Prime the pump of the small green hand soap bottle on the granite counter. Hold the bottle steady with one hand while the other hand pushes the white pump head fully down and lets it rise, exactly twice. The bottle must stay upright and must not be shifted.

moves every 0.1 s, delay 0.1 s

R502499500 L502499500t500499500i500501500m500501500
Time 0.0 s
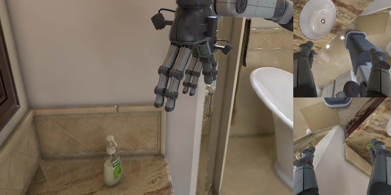C525 R548576437500600500434500425126t500425646i512574647m488574647e633531481 L525549363500600500566500575126t500575645i512426647m488426647e558506275

R501499499500500501500t500506500i500494500m500494500 L500501503501499499500t500494500i500506500m500506500
R499500498501499502500t500512500i500489500m500489500 L496506506504496496500t500488500i500512500m500512500
R497502496503498503500t500511500i500489500m500489500 L491513511507493492500t500489500i500511500m500511500
R495504494504497505500t500509499i500490499m500490499 L486520516510490489500t500491500i500511500m500511500
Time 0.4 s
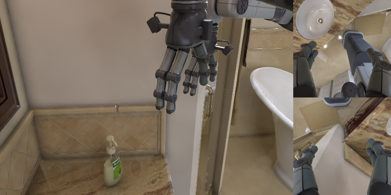C525 R547576436498600502435500424110t500436646i512563647m488563647e633531480 L523552366507600506561491579110t500564646i512437647m488437647e555508276

R492505493504496506500t500507500i500489500m500489500 L483524520513488487500t500493500i500504500m500504500
R491506493505496507500t500506500i500489500m500489500 L481528522515486485500t500494500i500504500m500504500
R491506493505496508500t500506500i500488500m500488500 L480529523515485484500t500495500i500504500m500504500
R491506493505496509500t500506500i500489500m500489500 L480530523516484484500t500501500
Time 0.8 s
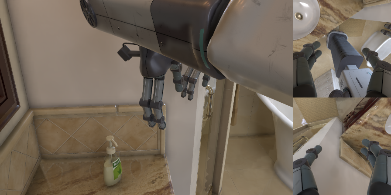C525 R542579433487599509440499420089t500444646i512550647m488550647e631531479 L514565376526592529538463585096t500556646i512443647m488443647e545518276

R491507494504496509500t500507500i500489500m500489500 L482530522516484485500t500500499
R490507494504495508500t500508500i500488500m500488500 L483530521516483485500t500501500
R489506494504495508500t500509500i500488500m500488500 L483529520516482485500t500491500i500507500m500507500
R489507493504495509500t500509500i500488500m500488500 L484529518516482486500t500498500i500501500m500501500
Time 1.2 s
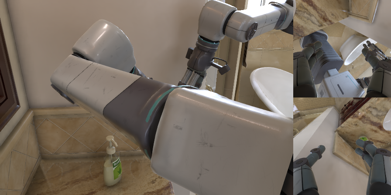C525 R536583431474596514446498416066t500453646i512536647m488536647e630533479 L506578386535574557505438578091t500555646i512447647m488447647e537533273

R490507494504496509500t500509500i500488500m500488500e498500498 L486528516516482487500t500492500i500506500m500506500
R490507494503496509500t500509500i500494500m500494500 L487529514516481486500t500503500i500497500m500497500
R489506494503495508500t500512500i500494500m500494500 L488527512515480486500
R488507494504495508500t500512500 L489526510514480487500
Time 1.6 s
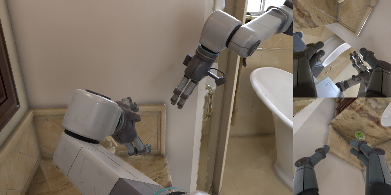C525 R531586428463591516452496413046t500463646i512526647m488526647e629533478 L500590392530554578474426562087t500552646i512449647m488449647e536547269

R488507495504495509500t500502500i500498500m500498500 L491524508514480488500
R489507494503495509500t500508498i500492498m500492498 L493525507513479488500
R489507494503495509500t500504500i500499500m500499500 L494523505512478487500
R489507494503495509500t500505499i500497499m500497499 L495522504512478487500
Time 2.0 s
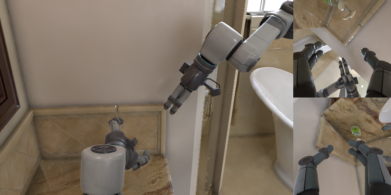C525 R524589426450585518459496409031t500473645i512520646m488520646e628535478 L494601396512533594444424534092t500555646i512446647m488446647e539567264

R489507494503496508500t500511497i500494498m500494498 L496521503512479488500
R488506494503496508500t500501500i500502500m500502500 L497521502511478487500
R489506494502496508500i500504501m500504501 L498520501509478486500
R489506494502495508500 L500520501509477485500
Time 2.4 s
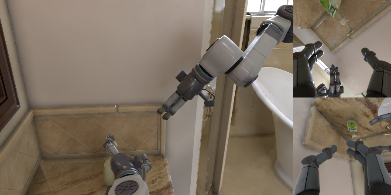C525 R518593423439577518465495406023t500479644i512519645m488519645e626538477 L491611397485517597423436499092t500555646i512446647m488446647e548589260

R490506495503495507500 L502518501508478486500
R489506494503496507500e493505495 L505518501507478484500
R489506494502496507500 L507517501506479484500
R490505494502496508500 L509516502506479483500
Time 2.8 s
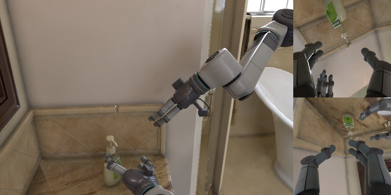C525 R512596420430569517473496404029t500476645i512522646m488522646e623542475 L491621398454514588417460462092t500555646i512446647m488446647e565614264

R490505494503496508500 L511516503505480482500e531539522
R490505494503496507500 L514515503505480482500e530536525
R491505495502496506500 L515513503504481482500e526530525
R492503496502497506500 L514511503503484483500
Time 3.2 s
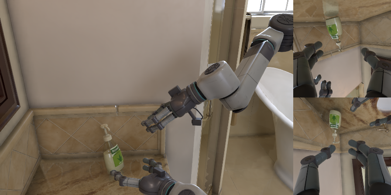C525 R507599417422561515479497402029t500476645i512522646m488522646e621546474 L496628398435523572425486436092t500555646i512446647m488446647e579629274

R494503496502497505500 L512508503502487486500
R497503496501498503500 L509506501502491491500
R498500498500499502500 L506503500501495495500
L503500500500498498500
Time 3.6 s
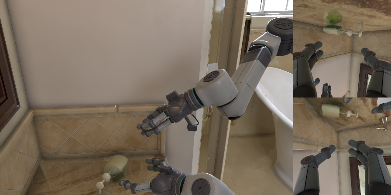C525 R504600416419556514482498402029t500476645i512522646m488522646e619549474 L499632399429532563434499425092t500555646i512446647m488446647e584635281

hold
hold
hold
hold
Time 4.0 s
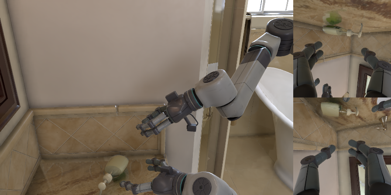C525 R504600416418556513482498402029t500476645i512522646m488522646e619549474 L499632399429532563434500425092t500555646i512446647m488446647e584635281

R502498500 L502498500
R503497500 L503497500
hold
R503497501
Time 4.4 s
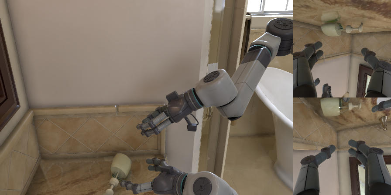C525 R504600416418556513482498402029t500476645i512522646m488522646e620548474 L500631399429532563434500425092t500555646i512446647m488446647e584635281

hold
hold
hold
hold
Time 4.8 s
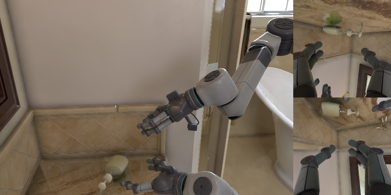C525 R505600416419556514482498402029t500476645i512522646m488522646e620548474 L500631399429532563434500425092t500555646i512446647m488446647e584635281

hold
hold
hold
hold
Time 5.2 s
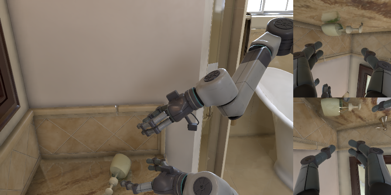C525 R504600416418556514482498402029t500476645i512522646m488522646e620548474 L500631399429532563434500425092t500555646i512446647m488446647e584635281

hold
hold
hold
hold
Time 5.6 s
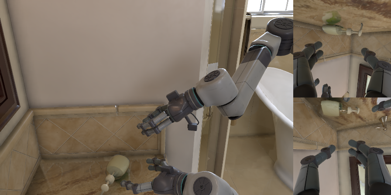C525 R504600416418556514482498402029t500476645i512522646m488522646e620548474 L500631399429532563434500425092t500555646i512446647m488446647e584635281

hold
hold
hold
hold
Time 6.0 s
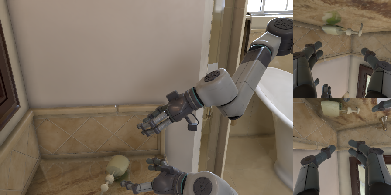C525 R504600416419556513482498402029t500476645i512522646m488522646e620548474 L500631399429532563434500425092t500555646i512446647m488446647e584635281

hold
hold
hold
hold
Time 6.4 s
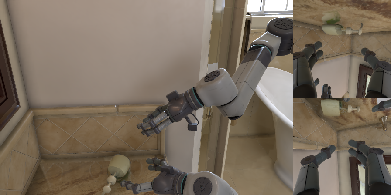C525 R504600416418556513482498402029t500476645i512522646m488522646e620548474 L500631399429532563434500425092t500555646i512446647m488446647e584635281

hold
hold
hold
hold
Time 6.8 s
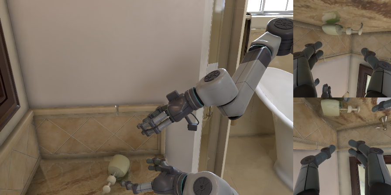C525 R504600416418556513482498402029t500476645i512522646m488522646e620548474 L500631399429532563434500425092t500555646i512446647m488446647e584635281

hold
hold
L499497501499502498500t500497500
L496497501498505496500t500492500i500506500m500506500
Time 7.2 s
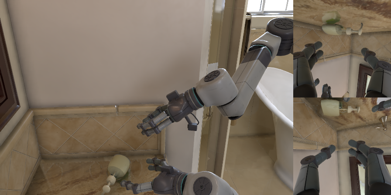C525 R505600416418556513482498402029t500476645i512522646m488522646e620548474 L499631399430533563433500426091t500554646i512446647m488446647e582634280

L493497500496508494500t500487500i500511500m500511500
L491497500495510492500t500490500i500511500m500511500
L489497501494512491500i500511500m500511500
L488497502494513491500t500497500i500505500m500505500
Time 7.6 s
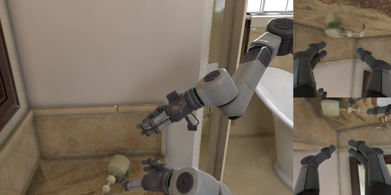C525 R504600416419556514482498402029t500476645i512522646m488522646e620548474 L496631399442543569425503434070t500543646i512456647m488456647e570626275

L488497502494514492500t500497500i500505500m500505500
L488498502495514492500t500501500i500505500m500505500e459450490
R502498500 L488498501496514493500t500492498i500512498m500512498
L488499501496514494500t500498500i500501500m500501500
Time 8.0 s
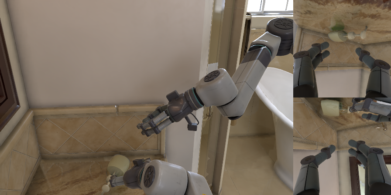C525 R504600416419556514482498402029t500476645i512522646m488522646e620548474 L490631401463555575413508451061t500541646i512463647m488463647e550606269

L487500501497513494500t500498500
L486500500498513495500
L487501500500513495500i500498500m500498500
L488501501501513495500
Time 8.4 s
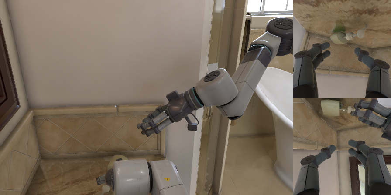C525 R504600416419556514482498402029t500476645i512522646m488522646e620548474 L483632401485560579405514471057t500538646i512464647m488464647e538587270

L489501502502514495500
L490502502503514495500
L489502502504514495500
L489502502505514495500
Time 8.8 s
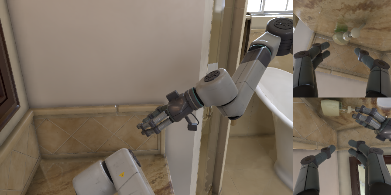C525 R504600416419556514482498402029t500476645i512522646m488522646e620548474 L478634402506556583403522492058t500538646i512463647m488463647e535595278

L490503502505513494500
L492503502505511495500
L494501501504508496500
L497500500503505497500
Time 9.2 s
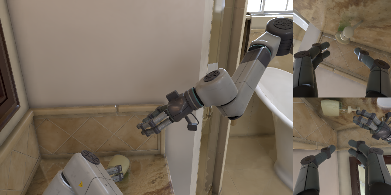C525 R504600416419556514482498402029t500476645i512522646m488522646e620548474 L474635403524548584405530510058t500538646i512463647m488463647e532602289

L499499500501503499500
L501499500500501500500
hold
hold
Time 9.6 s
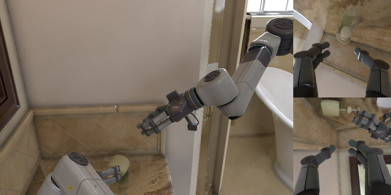C525 R504600416418556514482498402029t500476645i512522646m488522646e620548474 L473635403527547584406531513058t500538646i512463647m488463647e532603292

L502501502t500497500i500503500m500503500
L503505505
L504510508t500487498i500510499m500510499
L505513510t500499500i500501500m500501500
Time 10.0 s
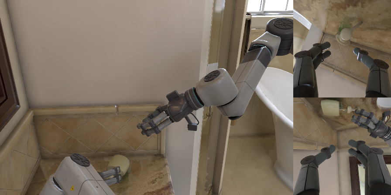C525 R504600416418556514482498402029t500476645i512522646m488522646e620548474 L474638404527547584406531513053t500535646i512466647m488466647e532604292

L506515511t500490498i500508499m500508499
L505514510500501501500t500503500i500499500m500499500
L504511508
L503507506t500505501
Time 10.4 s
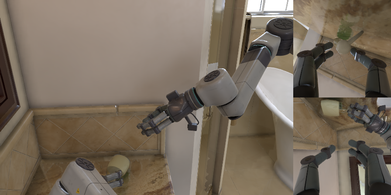C525 R504600416419556514482498402029t500476645i512522646m488522646e620548474 L475645409528547584406531514042t500529644i512471646m488471646e532608296

L503503503
hold
hold
hold
Lt500495500i500504500m500504500
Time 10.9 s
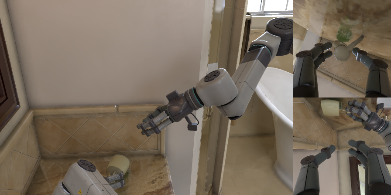C525 R504600416418556514482498402029t500476645i512522646m488522646e620548474 L476646410527547584406530514047t500533645i512469646m488469646e533609298

hold
Lt500495500i500504500m500504500
Lt500495500i500504500m500504500
Lt500495500i500504500m500504500
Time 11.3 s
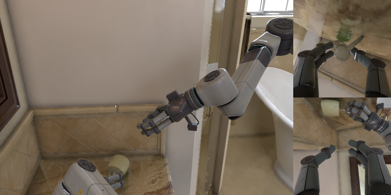C525 R504600416418556513482498402029t500476645i512522646m488522646e620548474 L476646410527547584406530514037t500527645i512473646m488473646e533609298

Lt500495500i500504500m500504500
Lt500495500i500504500m500504500
Lt500496500i500504500m500504500
Lt500496500i500504500m500504500
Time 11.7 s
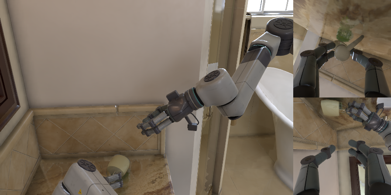C525 R504600416418556514482498402029t500476645i512522646m488522646e620548474 L476646410527547584406530514027t500522645i512477646m488477646e533609298

Lt500496500i500504500m500504500
Lt500496500i500504500m500504500
Lt500501500i500499500m500504500
Lt500491496i500506498m500506498
Lt500480491i500514495m500513495
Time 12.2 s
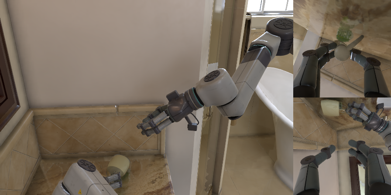C525 R504600416418556514482498402029t500476645i512522646m488522646e620548474 L476646410527547584406530514022t500519646i512480647m488481647e533609298

Lt500479490i500516494m500514494
Lt500482492i500514495m500513495
hold
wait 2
L501495500498498499500
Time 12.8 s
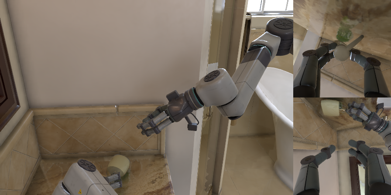C525 R504600416419556514482498402029t500476645i512522646m488522646e620548474 L476647410527547584406530514018t500517644i512481646m488482646e533609298

L502491501496496497500
L502487502493494496500
L502486502490492495500
L501483503488490493500t500481492i500515495m500514495
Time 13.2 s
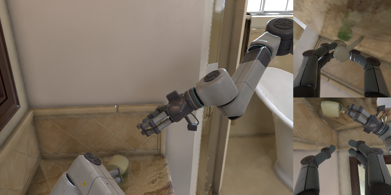C525 R504600416418556514482498402029t500476645i512522646m488522646e620548474 L476643410523554581407537502018t500517644i512481646m488482646e531605296

L502483503488489493500t500479491i500517494m500516494e491485499
L502484503487489493500t500476489i500519493m500518493
L502484503487489492500t500475488i500521492m500519492
L502483504487489492500
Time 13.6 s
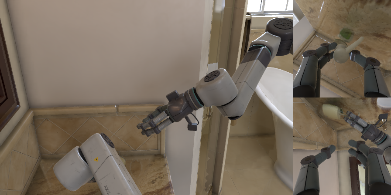C525 R504600416419556514482498402029t500476645i512522646m488522646e620548474 L476638412518566573412545482018t500516645i512481646m488482646e529600295

L502483504487489492500t500476488
L502483505487489492500
L502484504487488493500
L501485504487488493500
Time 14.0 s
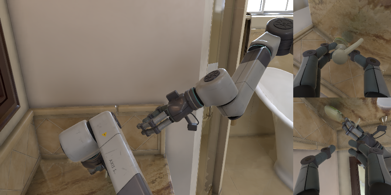C525 R504600416419556514482498402029t500476645i512522646m488522646e620548474 L476631413515579560425548455017t500516644i512481646m488483646e525596301

L501485504487489492500
L502486504487489492500
L502487504487489492500
L501488504487489493500
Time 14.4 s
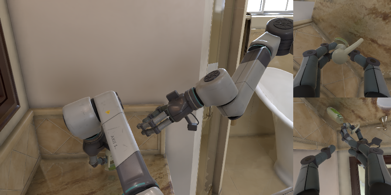C525 R504600416419556514482498402029t500476645i512522646m488522646e620548474 L476626415516588545441545433017t500516644i512481646m488483646e521593310

L501488504487489493500
L501488504487489492500
L501490504487489492500
L501491504487489493500
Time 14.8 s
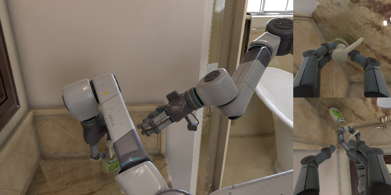C525 R504600416419556514482498402029t500476645i512522646m488522646e620548474 L475622416520593530459536416017t500516644i512481646m488483646e519589322

L501492504487489493500
L501493504487489493500
L502494504487489492500
L502495504487489492500e500483532
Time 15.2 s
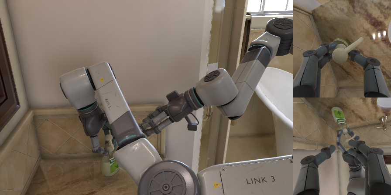C525 R504600416419556514482498402029t500476645i512522646m488522646e620548474 L475620417528595515478521405017t500516644i512481646m488483646e518584334

L501496504487490493500e501478531
L500497503488490494500e503480531
L501498503490491495500
L501498502493493496500
